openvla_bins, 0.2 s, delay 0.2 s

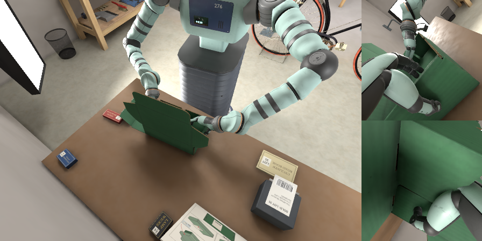R -135 9 867, -45 89 -5, 86 42 -29, 0, tips 15 28 91, 17 39 90, 5 39 51. L 80 38 824, -24 51 83, 85 52 -7, 59, tips 13 -6 104, 18 -79 105, 3 -78 105. Base. Camera 761, -5 -56 -83

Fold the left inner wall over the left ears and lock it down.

128 128 128 128 128 128 1 128 128 128 128 128 128 128 128 128 129 130 129 128 129 127 118 128 127 128 128 129 128 128 129 128 128 128 128
